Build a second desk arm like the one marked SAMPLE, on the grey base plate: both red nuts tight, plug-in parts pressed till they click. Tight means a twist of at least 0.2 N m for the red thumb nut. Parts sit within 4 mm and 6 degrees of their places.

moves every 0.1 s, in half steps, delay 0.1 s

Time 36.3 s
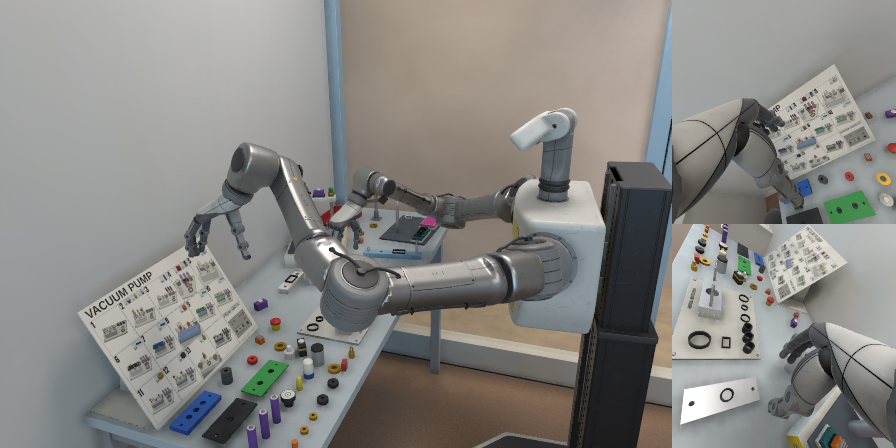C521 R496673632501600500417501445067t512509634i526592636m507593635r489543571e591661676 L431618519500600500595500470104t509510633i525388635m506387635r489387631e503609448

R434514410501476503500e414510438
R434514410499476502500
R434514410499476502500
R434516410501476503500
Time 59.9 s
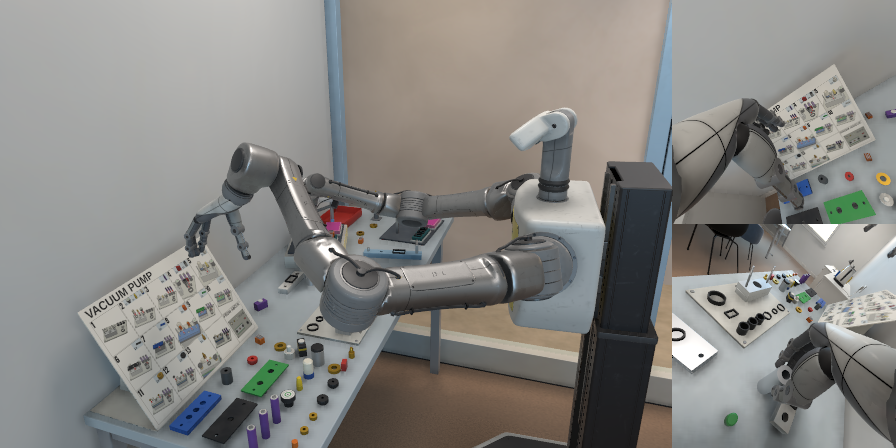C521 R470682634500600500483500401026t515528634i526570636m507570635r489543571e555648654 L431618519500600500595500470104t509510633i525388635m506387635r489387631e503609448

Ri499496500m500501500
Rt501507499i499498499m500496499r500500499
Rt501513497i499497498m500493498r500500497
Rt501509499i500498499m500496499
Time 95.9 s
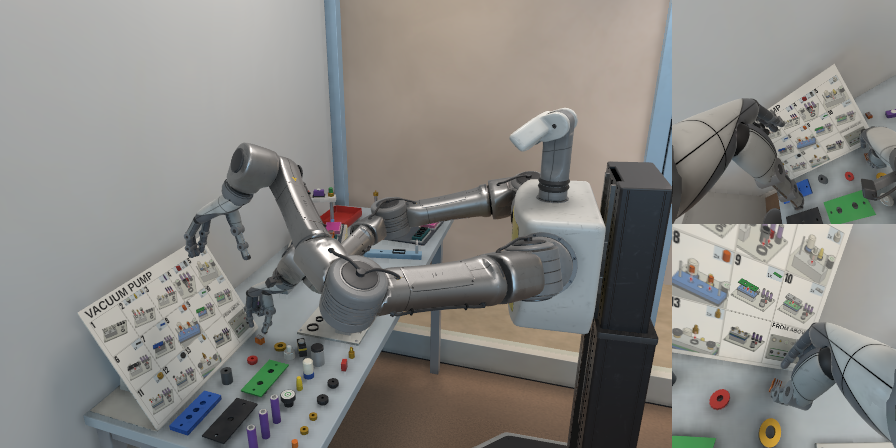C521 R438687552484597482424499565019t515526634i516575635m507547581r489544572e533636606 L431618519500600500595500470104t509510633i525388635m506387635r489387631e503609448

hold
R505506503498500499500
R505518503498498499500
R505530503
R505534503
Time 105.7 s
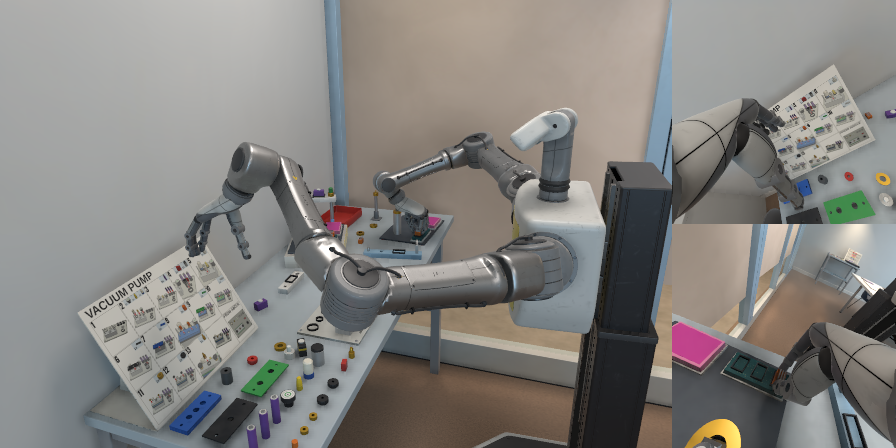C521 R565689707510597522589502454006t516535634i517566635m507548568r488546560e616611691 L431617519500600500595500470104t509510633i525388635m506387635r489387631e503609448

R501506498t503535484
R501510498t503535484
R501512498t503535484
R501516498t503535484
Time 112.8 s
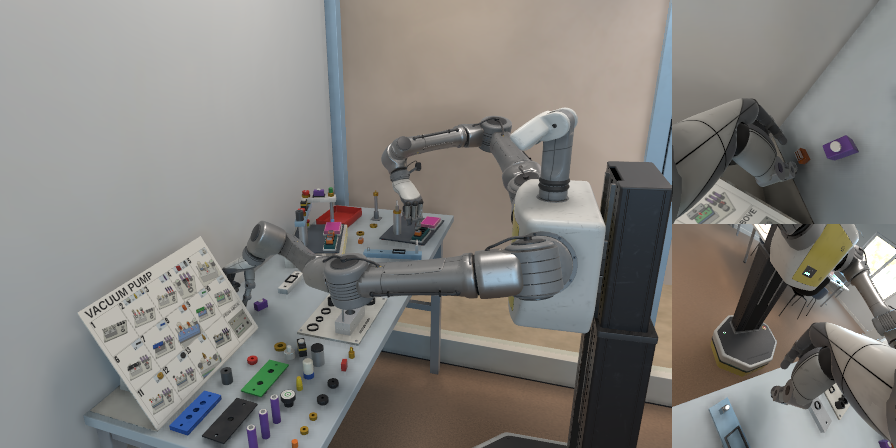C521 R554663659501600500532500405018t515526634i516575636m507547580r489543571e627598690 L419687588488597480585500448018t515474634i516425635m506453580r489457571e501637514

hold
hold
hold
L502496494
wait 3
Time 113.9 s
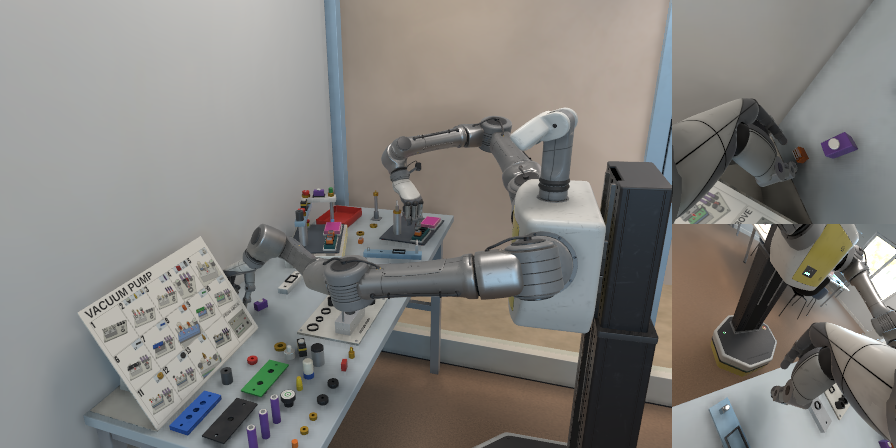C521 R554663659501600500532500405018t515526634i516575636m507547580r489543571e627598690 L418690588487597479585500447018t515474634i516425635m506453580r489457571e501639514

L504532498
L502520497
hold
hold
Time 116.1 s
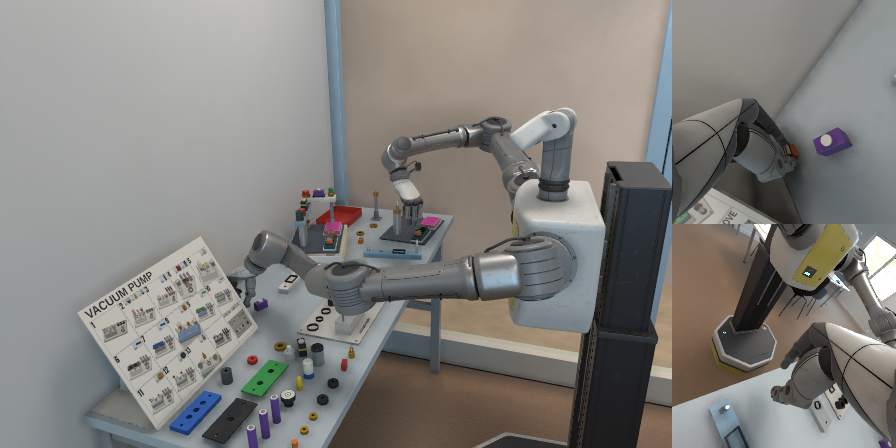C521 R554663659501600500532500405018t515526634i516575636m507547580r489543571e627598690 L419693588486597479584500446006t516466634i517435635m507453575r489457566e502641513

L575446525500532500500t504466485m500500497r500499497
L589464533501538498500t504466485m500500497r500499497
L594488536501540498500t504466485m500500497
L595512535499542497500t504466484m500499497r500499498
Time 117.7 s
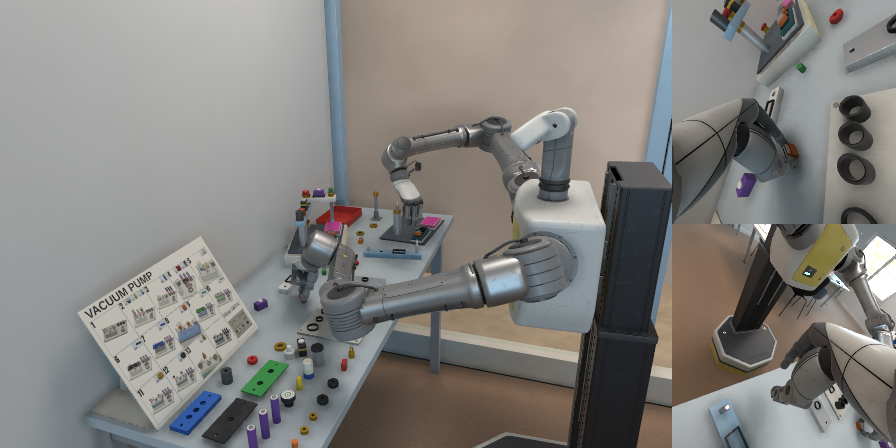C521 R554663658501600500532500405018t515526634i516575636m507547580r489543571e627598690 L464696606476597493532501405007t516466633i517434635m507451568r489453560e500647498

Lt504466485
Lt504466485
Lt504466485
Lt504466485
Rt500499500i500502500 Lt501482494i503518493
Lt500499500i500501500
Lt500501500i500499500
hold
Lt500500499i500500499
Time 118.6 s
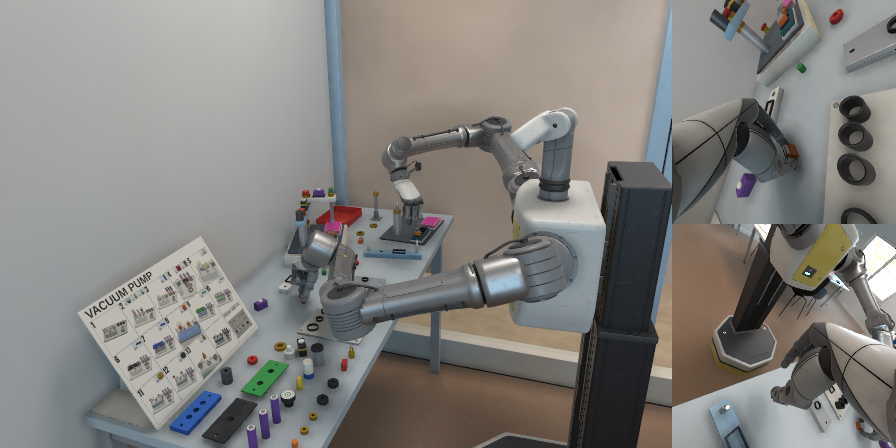C521 R554663659501600500532500405020t514526634i516576636m507547580r489543571e627598690 L464696606476597493532501405010t516468634i517433635m507451568r489453560e500647498

Li500499500
Lt499504500i500496500
Lt499506500i500493500m500499504r500502505
Lt499506501m500502507
Lt500502501i500497501m500502509r500501506
R496498492 L502490497m500501505r500501506
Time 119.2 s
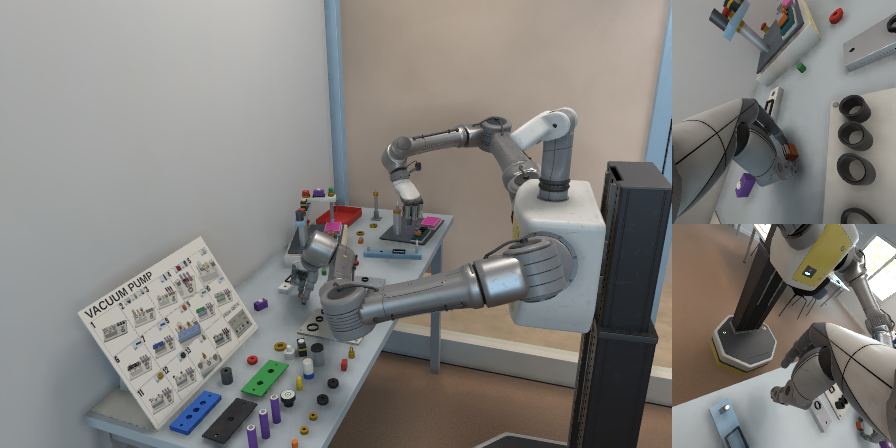C521 R554663659501600500532500405020t514526634i516576636m507547580r489543571e627598690 L464696606476597493532501405019t515473634i517426635m507451572r489455564e500647498

R485502487 L501478498i500501500r500501505
R464508475 L501464484m500500502r500501504
R439514462e428516499 L502452458499500497500
R419520448e407520494 L504452427501500496500m500500502
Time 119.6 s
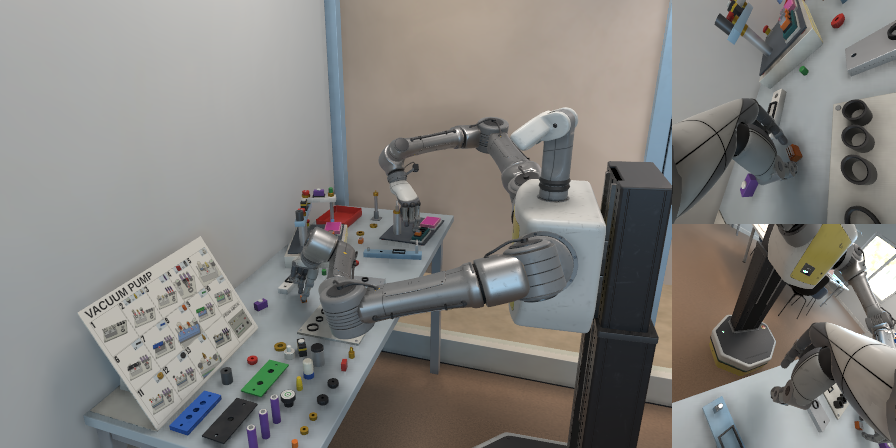C521 R551664656501600500531500405020t514526634i516576636m507547580r489543571e623599690 L464693605476597493532501405018t515473634i517425635m507453577r489456570e499645497

R409522442e399524488 L507462402502500494500m500500502
R406524439501500503500 L508472386502500494500
R403524440 L508472384501500491500e503474390
R403526440 L509472385501500491500
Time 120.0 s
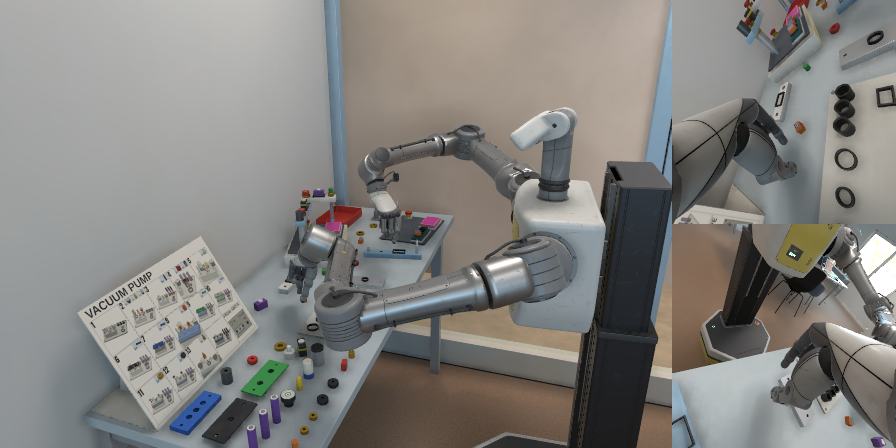C521 R532669645501600500532500405020t514526634i516576636m507547580r489543571e603604688 L465685587478597494532501405018t515473634i517425635m507453580r489456571e498641478

R403526440 L509474385501500491500
R403524440e397526452 L509476382501500491500
R403524440 L509474382501500491500
R403524440 L509474382501500491500
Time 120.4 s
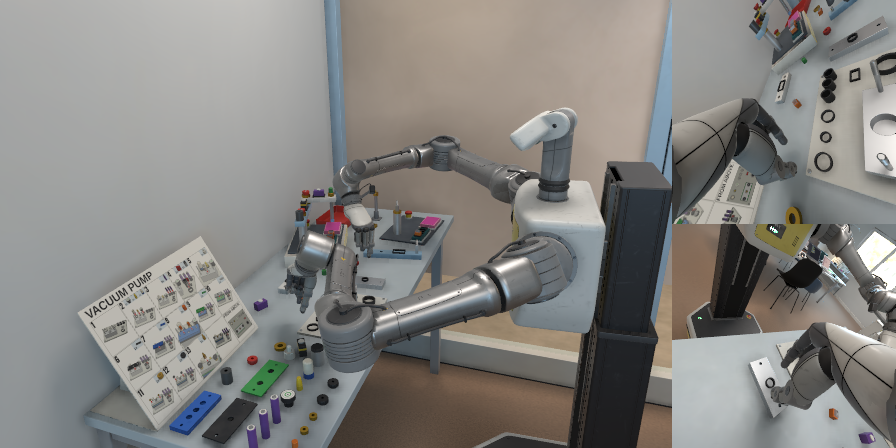C521 R511674633501600500532499405020t514526634i516576636m507547580r489543571e581610680 L467680564483598496532501405018t515473634i517425635m507453580r489456571e501636455

R403526440 L508474384500500493500
R402526441e403528418 L507472385500500493500
R402526441 L509474385500500490500
R403524443502500504500 L511474383501500491500e559448415
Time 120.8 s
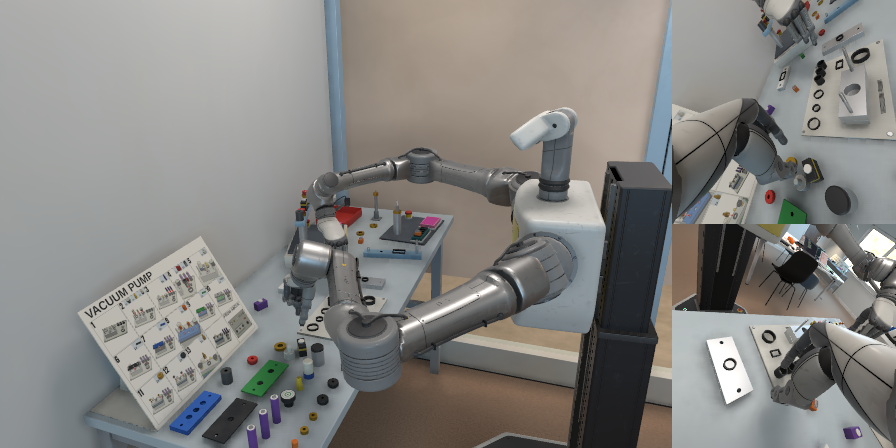C521 R491680621501600499532499405020t514526634i516576636m507547580r489543571e561616666 L468674540488599497532501405018t515473634i517425635m507453580r489456571e510628433

R408522446 L511472383501500491500e565444421
R421520452 L509474385501500491500e566448429
R435516460 L508474386501500491500e566450441
R453512472 L509474389501500491500
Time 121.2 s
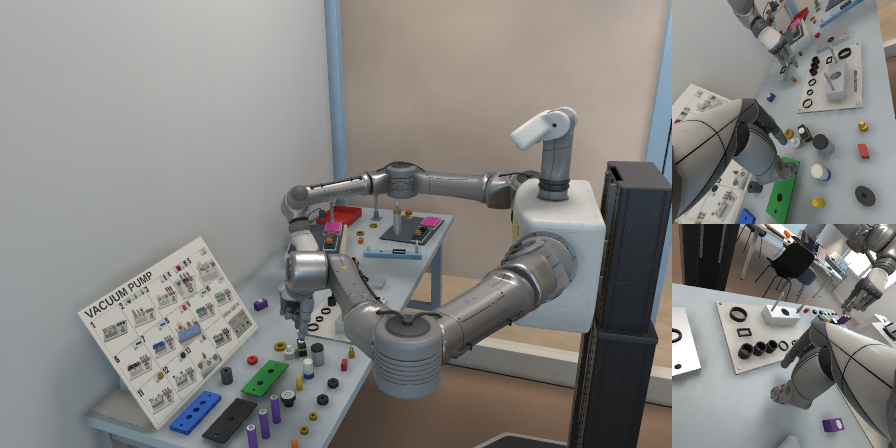C521 R473684611501600500532500405020t514526634i516576636m507547580r489543571e544621644 L470670519492600498532501405018t515473634i517425635m507453580r489456571e524617416

R474508485 L510474395500500493500
R487502494 L509476406500500493500
L506480424
R502498501 L506484443501500496500
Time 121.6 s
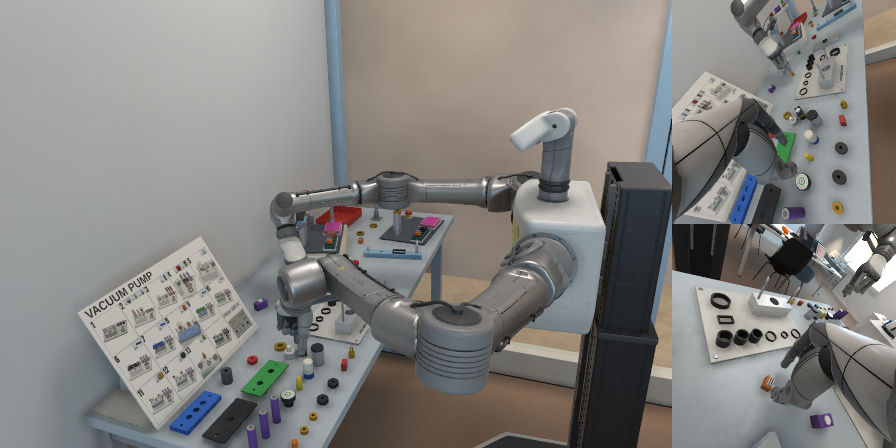C521 R464687605500600500532500405020t514526634i516576636m507547580r489543571e537623630 L472665494498600500531500405018t515473634i517425635m507453580r489456571e538607406

L503490463
L504494481
hold
R504498501
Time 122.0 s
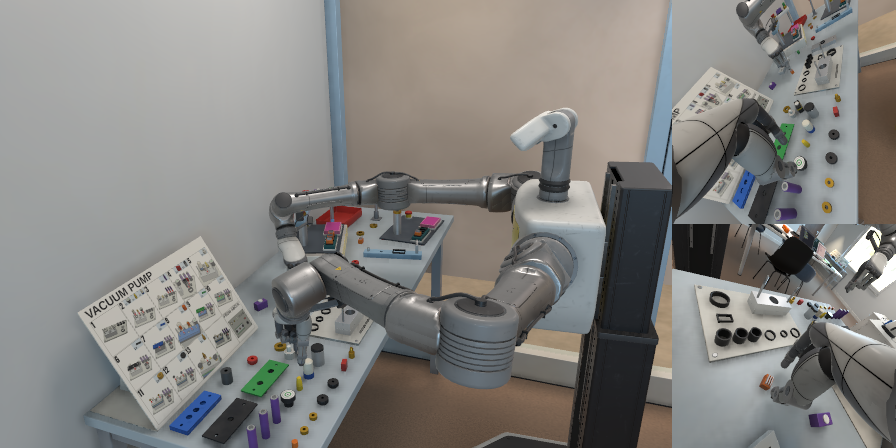C521 R463687605500600500532500405020t514526634i516576636m507547580r489543571e537623629 L472663485499600500531500405018t515473634i517425635m507453580r489456571e544604403

hold
hold
hold
hold
R509498501 L502498504
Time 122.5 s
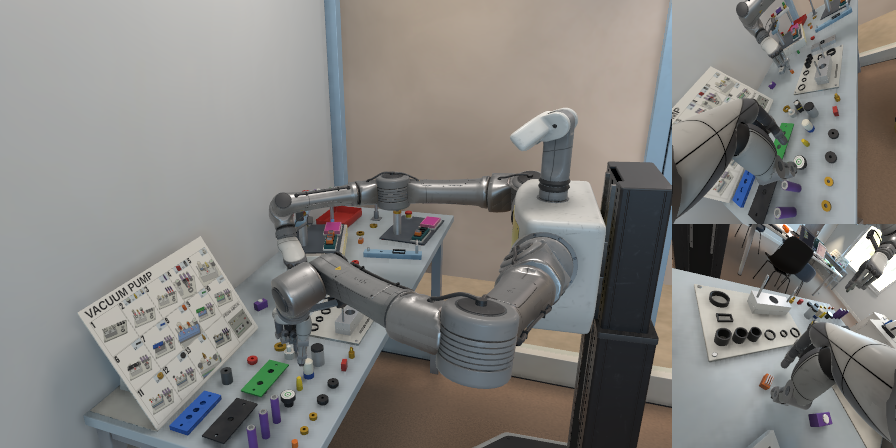C521 R463687605500600500532501405020t514526634i516576636m507547580r489543571e537623629 L472663485500600500531500405018t515473634i517425635m507453580r489456571e544604403

hold
R508498503
L503498502
hold
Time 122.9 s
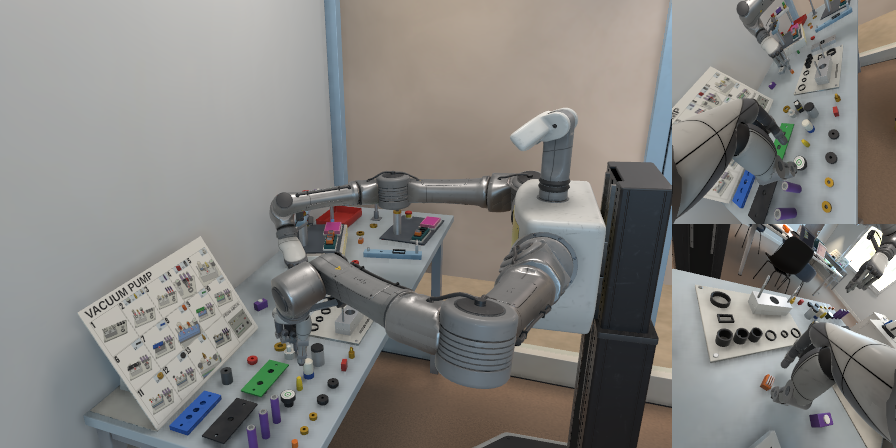C521 R464687605500600500532501405020t514526634i516576636m507547580r489543571e537623630 L472663485500600500531500405018t515473634i517425635m507453580r489456571e544604403

hold
R508506503
R511516505500502500500
R510526507
R508534503
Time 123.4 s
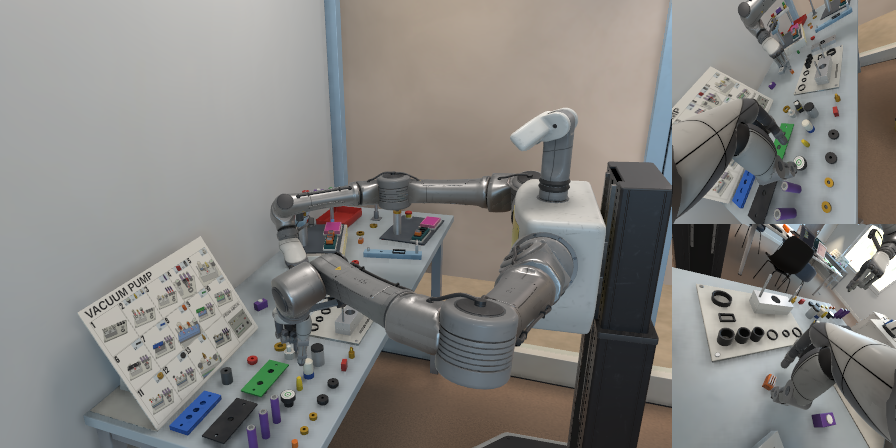C521 R464689606500600501531501405020t514526634i516576636m507547580r489543571e538624632 L472663485500600500531500405018t515473634i517425635m507453580r489456571e544604403

R507532500
R504522501
hold
R504502501
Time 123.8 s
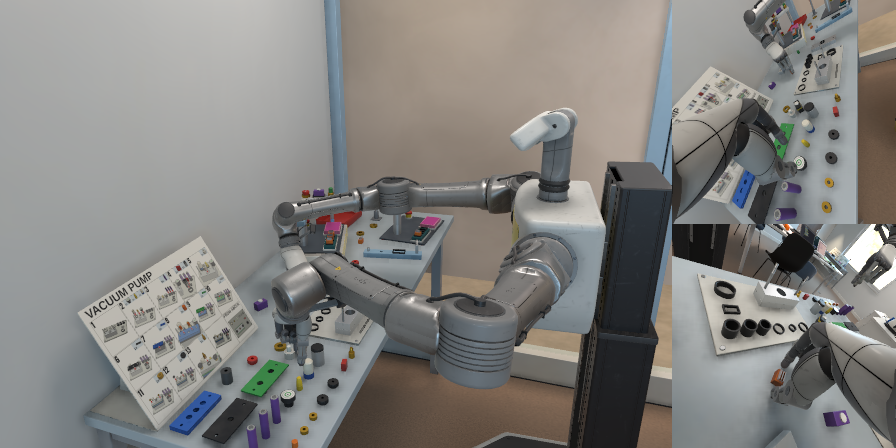C521 R465695606500600500531500405020t514526634i516576636m507547580r489543571e538628631 L472663485500600500531500405018t515473634i517425635m507453580r489456571e544604403

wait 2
Rt500502500i500498500
Rt501505500i500494500
Rt501506500
Rt501505500i500494500
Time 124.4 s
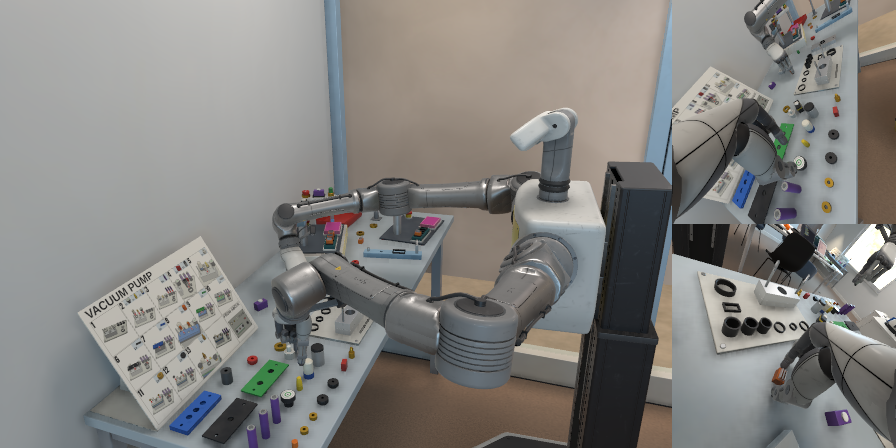C521 R464696606500600501531501405015t515529634i516573636m507547580r489543571e538628631 L472663485500600500531500405018t515473634i517425635m507453580r489456571e544604403

Rt501504500i500493500
Rt501504500
Rt500502500i500498500
Rt501512497i502487496m500500499r500500499
Rt503525490i505474489m500500497r500500497
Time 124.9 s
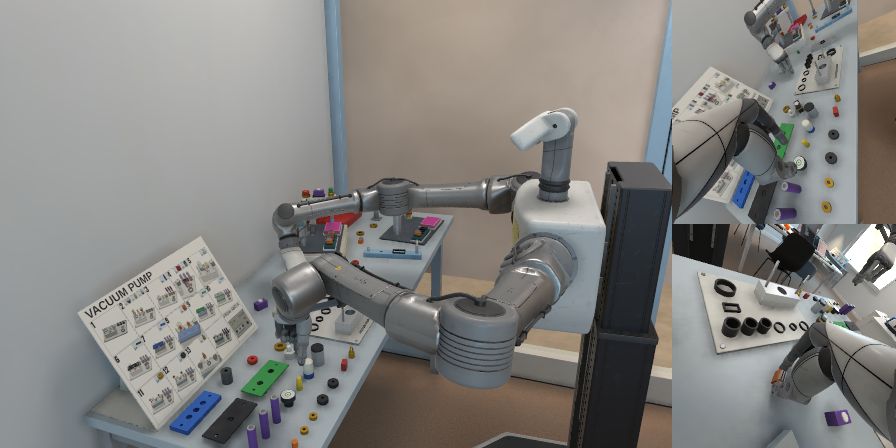C521 R464696606500600501531501405009t515532635i516568636m507547580r489543571e538628631 L472663485500600500531500405018t515473634i517425635m507453580r489456571e544604403

Rt504537483i507463481m500500496
Rt504536483r500500497
R507488500t504536484i505464481m500500497r500500497
R509476504t504536484m500500497r500500497
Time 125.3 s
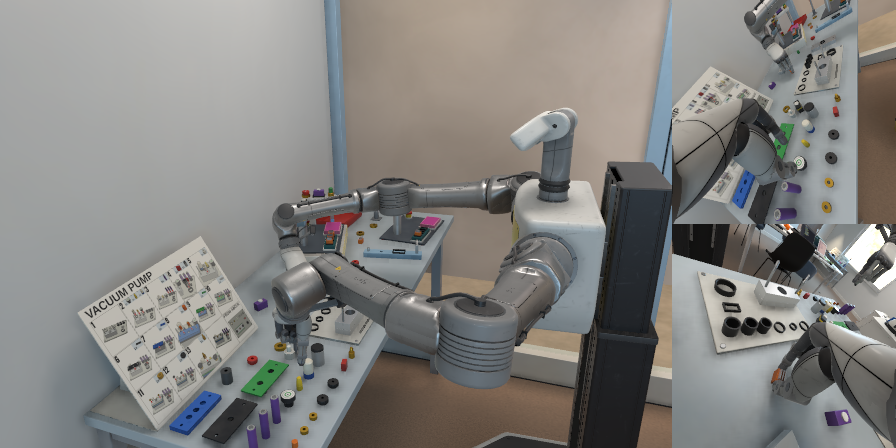C521 R464696606500600501531501405006t516535634i518566636m507547576r489543568e538628631 L472663485500600500531500405018t515473634i517425635m507453580r489456571e544604403

R524468522500496500500t504536483m500500497r500500497
R546470546500492500500t504536483m500500497r500501497e525476562
R565476567501488498500t504536483m500500497r500501497
R576482577501484498500t504536483m500500497
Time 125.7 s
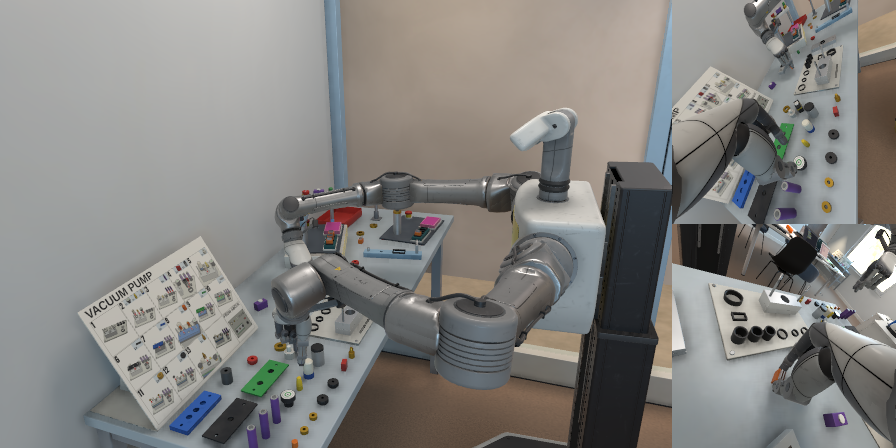C521 R469691611500600501534501406006t516535634i517566635m507547573r489544564e542625640 L472663485500600500531500405018t515473634i517425635m507453580r489456571e544604403

R581486580501482498500t504536484m500500497r500501498
R579484582502482497500t504536484m500501497e551488570
R579484582502484497500t504536483r500501499e550484564
R579486582501484496500t504536483r500501499e554484555
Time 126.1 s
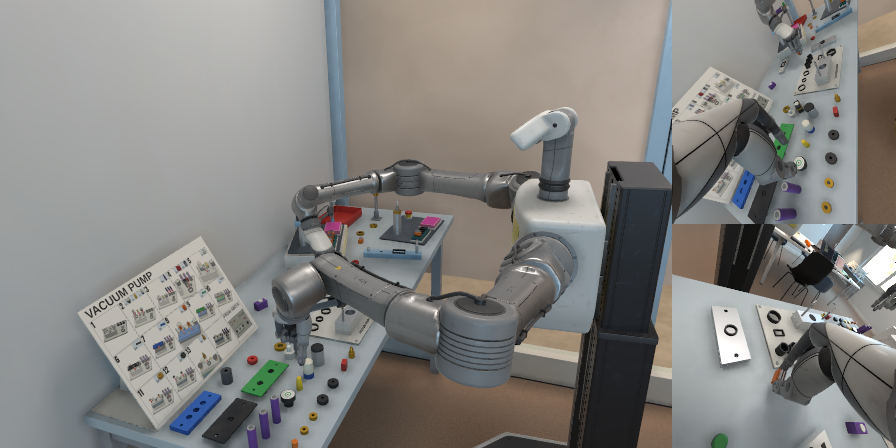C521 R484688627500600503545503411006t516535634i517566635m507548569r489545561e554621658 L472663485500600500531500405018t515473634i517425635m507453580r489456571e544604403

R581486583501484496500t504536483
R581486583502484497500t504536483
R581486583504482498500t504536483
R579486582504482498500t504536484e556486542
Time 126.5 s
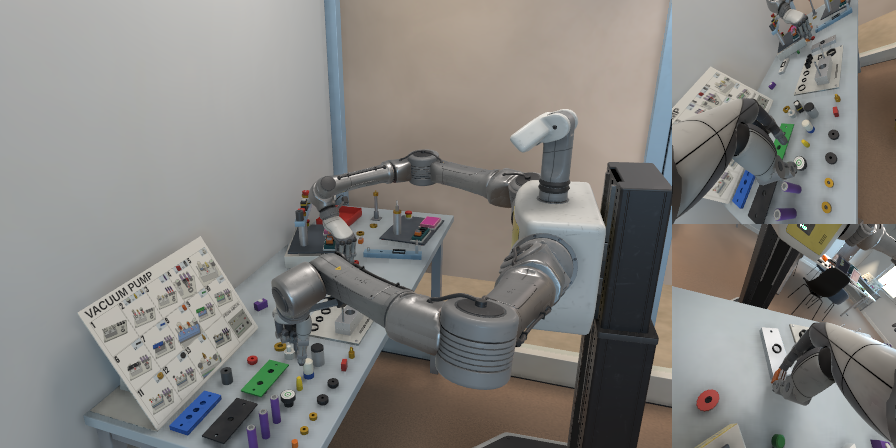C521 R501685644501600504555503416006t516535634i517566635m507548568r489546560e567618671 L472663485500600500531500405018t515473634i517425635m507453580r489456571e544604403

R579488582502482497500t504536484e555482536
R579488582502482497500t504536483e558480533
R579490582504482498500t504536483
R579488582504482498500t504536483
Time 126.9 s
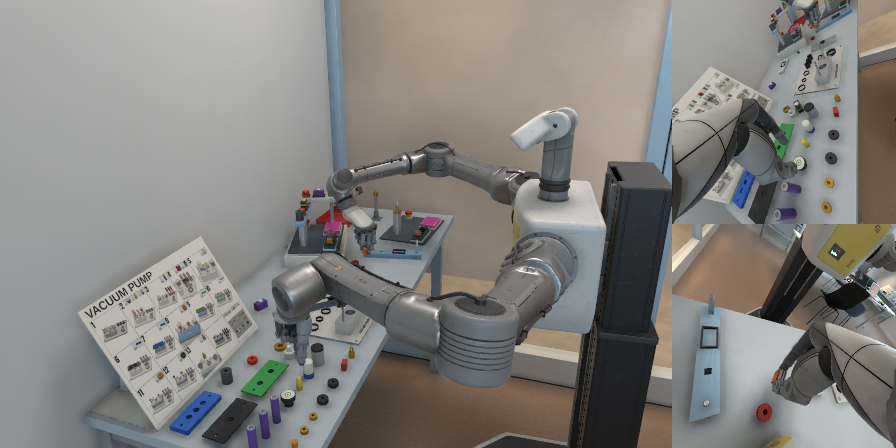C521 R517682661500600506565505424006t516535634i517566635m507548568r489546560e581613680 L472663485500600500531500405018t515473634i517425635m507453580r489456571e543604403

R579488582504482498500t504536483
R579488582504484498500t504536483
R579488582504484498500t504536483e560484519
R579488582504482498500t504536483e557480516
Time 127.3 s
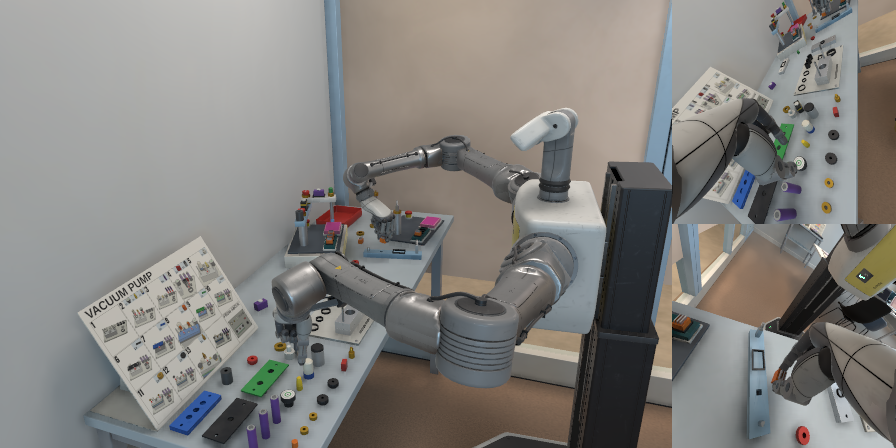C521 R533680678500600509574506433006t516535634i517566635m507548568r489546560e596611686 L472663486500600500531500405018t515473634i517425635m507453580r489456571e543604403

R579486582504482498500t504536483
R579488582504484498500t504536483
R579488582504482498500t504536484
R579490582504482498500t504536483
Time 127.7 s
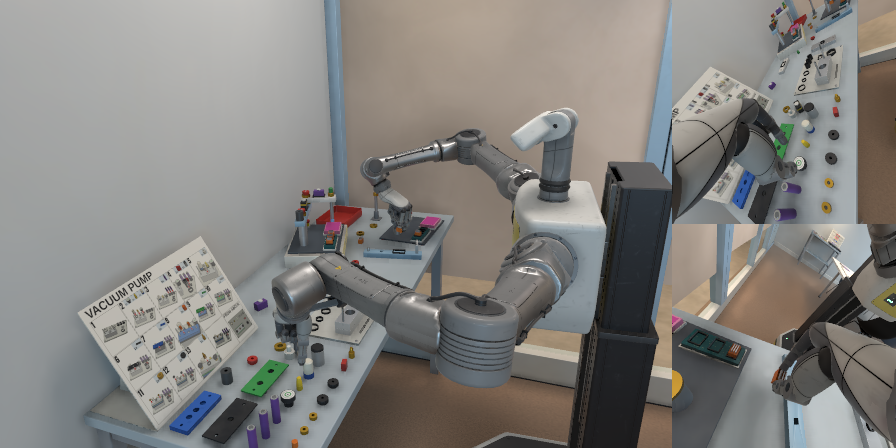C521 R549678695499599511582507443006t516535634i517566635m507548568r489546560e609607690 L472663486500600500531500405018t515473634i517425635m507453580r489456571e543604403

R574502576504484501500t504536483
R567520568504486501500t504536483
R551534553503488499500t504536483
R538540536503492499500t504536483
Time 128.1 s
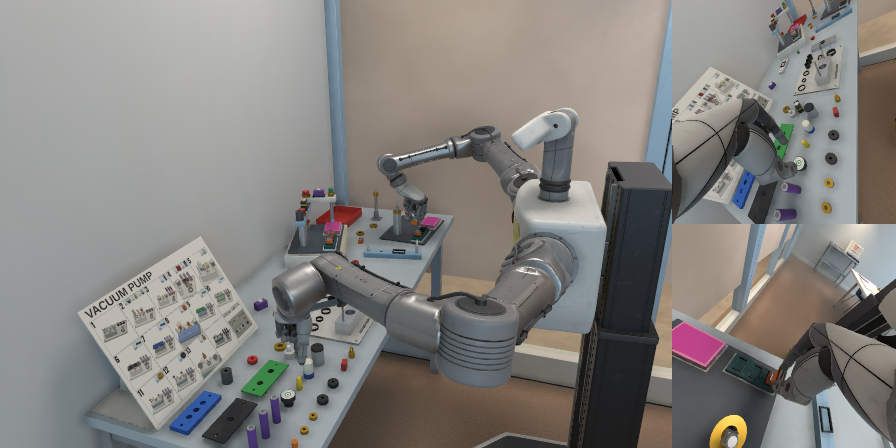C521 R564679711497599513588509453006t516535634i517566635m507548568r489546560e621606691 L472663486500600500531500405018t515473634i517425635m507453580r489456571e543604403

R521534519503496499500t504536483
R510520507t504536483
R503510499t504536483
R501504498t504536483
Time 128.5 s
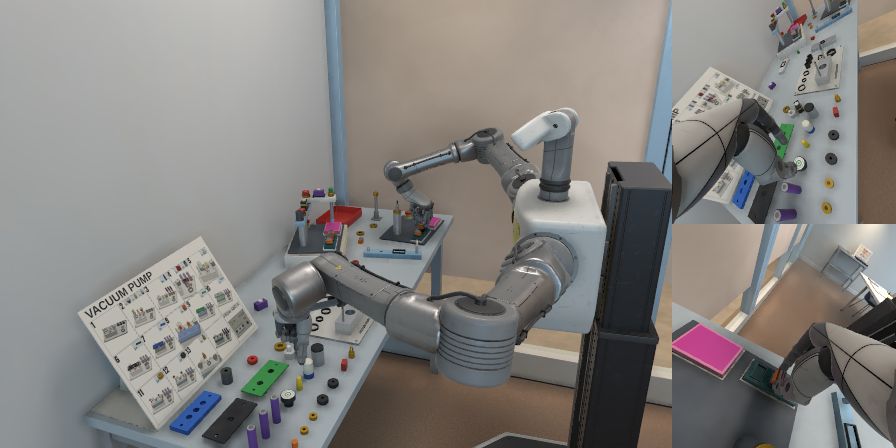C521 R569685716497599514589508456006t516535634i517566635m507548568r489546560e624608691 L472663486500600500531500405018t515473634i517425635m507453580r489456571e543604403

Rt504536483
Rt504536483
Rt504536483
Rt504536483
Rt504536483
Rt504536483
Rt504536483
Rt504536483
R501498498t504536483
R498498499t504536483
Rt504536483
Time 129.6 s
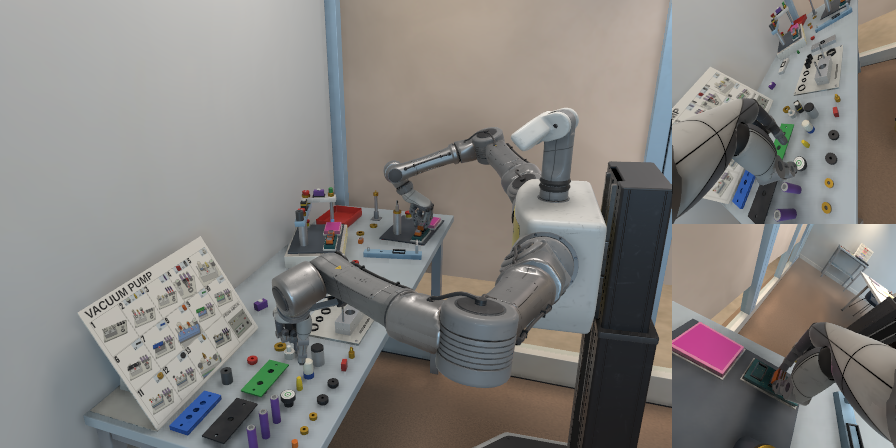C521 R569687716497599514589509456006t516535634i517566635m507548568r489546560e623608691 L472663486500600500531500405018t515473634i517425635m507453580r489456571e543604403

R499498497t503536483
Rt503536483
Rt503536483
R503500499t503536483
R503502499500504500500t503536483
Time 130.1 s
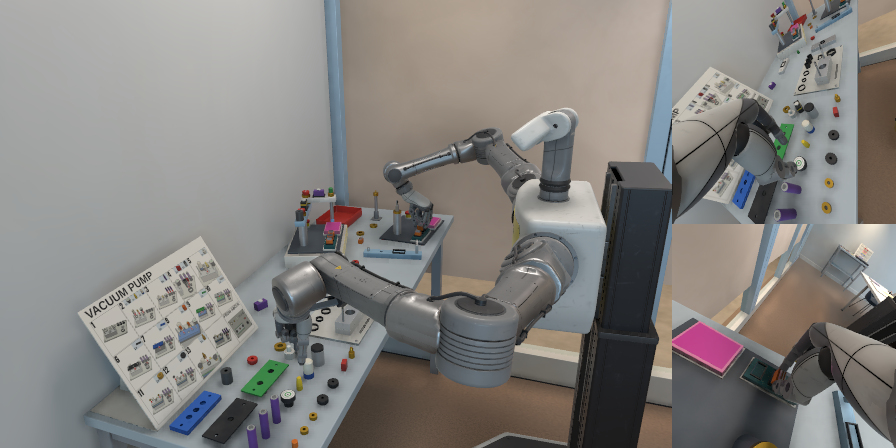C521 R569686716497599514589509456006t516535634i517566635m507548568r489546560e623608691 L472663486500600500531500405018t515473634i517425635m507453580r489456571e543604403

R501504498500506500500t503536483
R501506498t503536484
R501506498t503536484
R504502498t503536483
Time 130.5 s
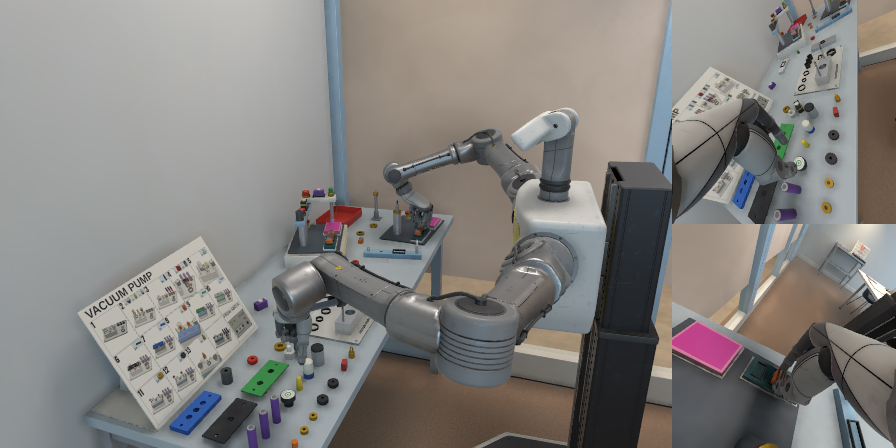C521 R569688716498599514588509454006t516535634i517566635m507548568r489546560e623609691 L472663486500600500531500405018t515473634i517425635m507453580r489456571e543604403

R503500495t503536483
R505498493t503536483
R503498495496500499500t503536484e491494499
R502500501481500496500t503536484e474504499
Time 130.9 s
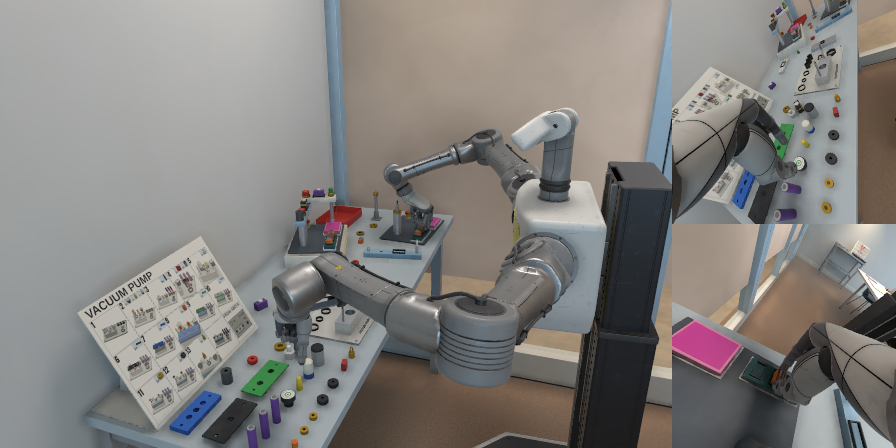C521 R569688715498599514588509454006t516535634i517566635m507548568r489546560e623609692 L472663486500600500531500405018t515473634i517425635m507453580r489456571e543604403

R498502506472500495500t503536484
R498504506481500496500t503536483
R499502504t503536483
Rt503536484
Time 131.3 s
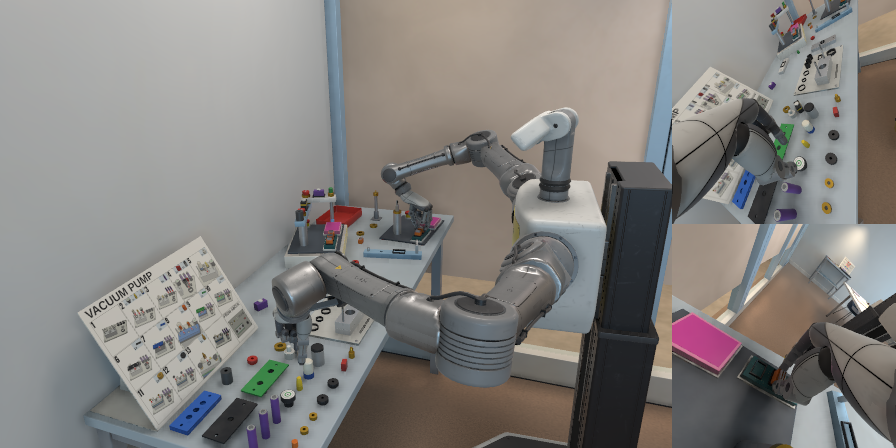C521 R569689715500600501588500453006t516535634i517566635m507548568r489546560e619610691 L472663486500600500531500405018t515473634i517425635m507453580r489456571e543604403

Rt503536484i507463481
Rt503536484
Rt503536484
R501500498t503535484
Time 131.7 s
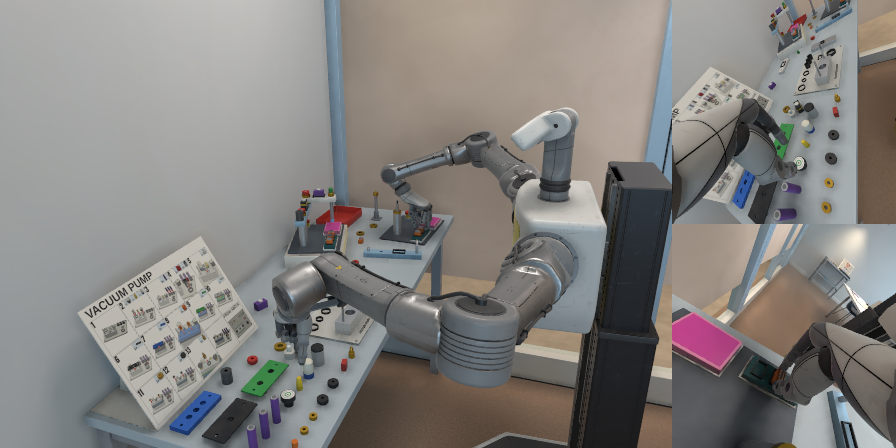C521 R569689716500600500588500453006t516535634i517566636m507548568r489546560e618610691 L472663486500600500531500405018t515473634i517425635m507453580r489456571e543604403

R501504498t503535484
R501510498t503535484
R500512500t503536484
R500516500t503535484
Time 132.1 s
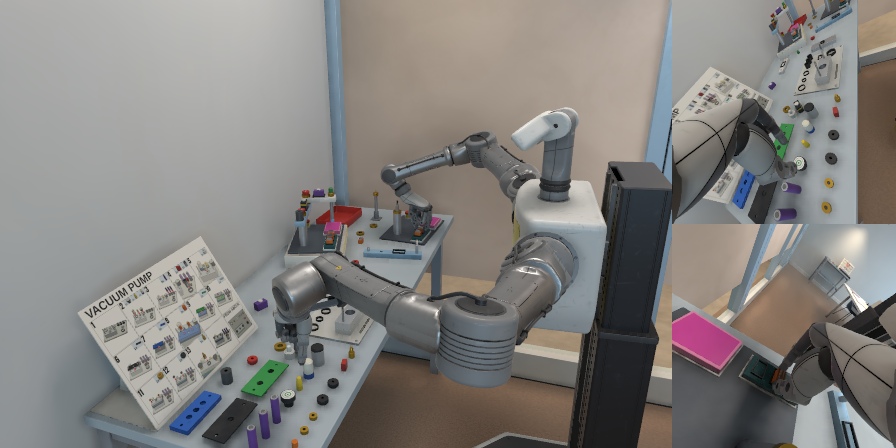C521 R569690716500600500588500453006t516535634i518566636m507548568r489546560e618611691 L472663486500600500531500405018t515473634i517425635m507453580r489456571e543604403

R500520500t503535484
R500524500t503535484
Rt504536484
R502520501t504536484
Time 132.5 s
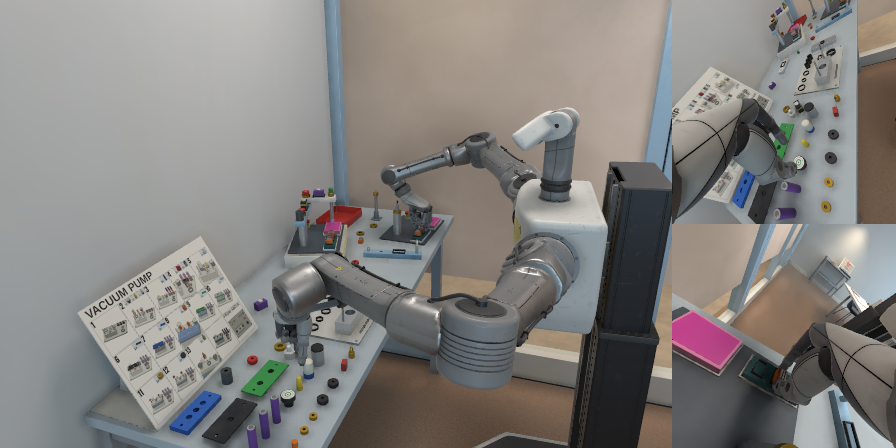C521 R569690716500600501588500453006t516535634i518566636m507548568r489546560e618611691 L472663485500600500531500405018t515473634i517425635m507453580r489456571e543604403

R502514501t504536484
R502508501t504536484
R500502500t504536484
R500498500t504536484
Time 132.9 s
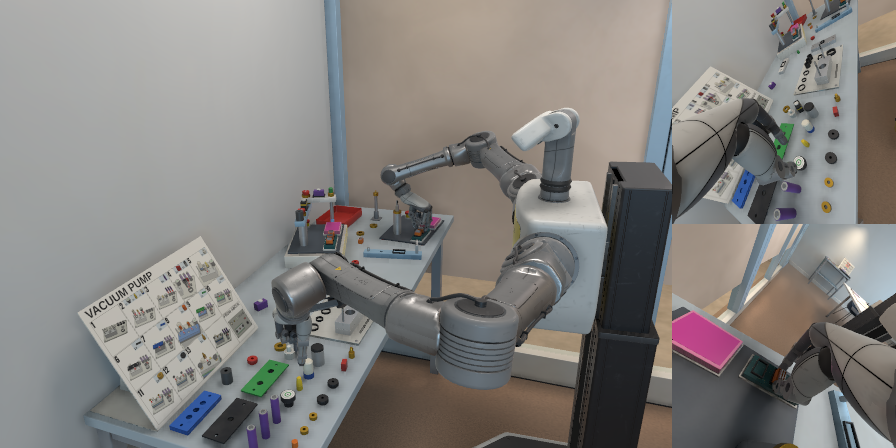C521 R569690716500600500588500453006t516535634i518566636m507548568r489546560e618611691 L472663485500600500531500405018t515473634i517425635m507453580r489456571e543604403

R501498498t504536484
R501498498t504535484
Rt504536484
Rt504536484
Rt503528489i504471487
Rt501510497i501490497
Rt500499500i499500500
Ri499500500
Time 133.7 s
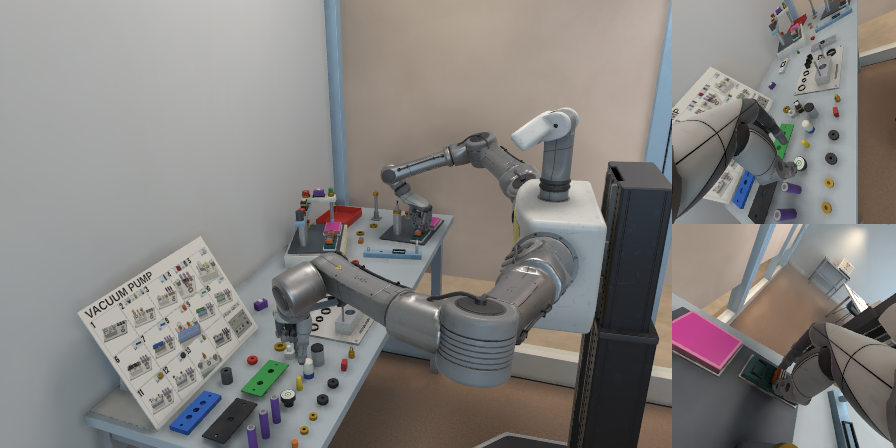C521 R569690716500600500588500453007t516535634i519566636m507548568r489546560e618611691 L472663486500600500531500405018t515473634i517425635m507453580r489456571e543604403

Rt500499500i500500499
Ri500500499
Rt500498500i500502500
Rt499494500i500506500m500499504r500499503
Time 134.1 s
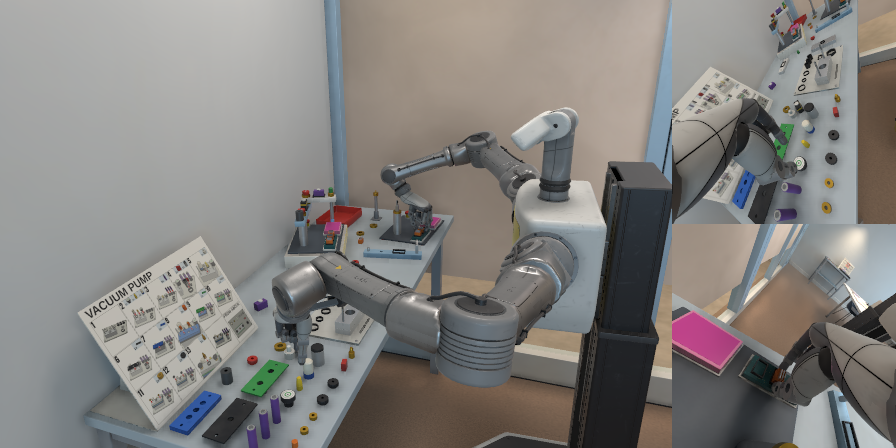C521 R569690716500600500588500453010t516532634i517569635m507548568r489546560e618611691 L472663486500600500531500405018t515473634i517425635m507453580r489456571e543604403

Rt499493500i499508500m500498507r500498506
Rt499496500i499505500m500498508r500497507
Rt500499500i499501500m499500507r500498507
Rm499501505
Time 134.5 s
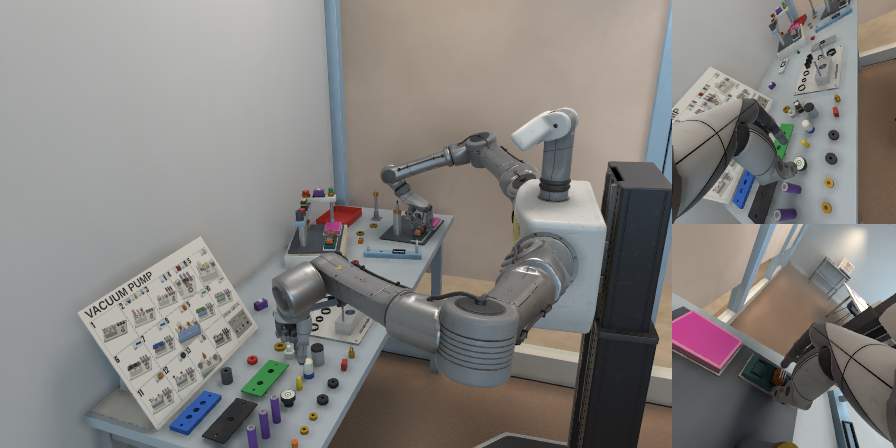C521 R569690716500600500588500453019t515526634i516576636m507546576r489543567e618611691 L472663486500600500531500405018t515473634i517425635m507453580r489456571e543604403

R503496499m500500502r500500503
R503484499m500500502
R498470499500502500500
R490446498500508500500
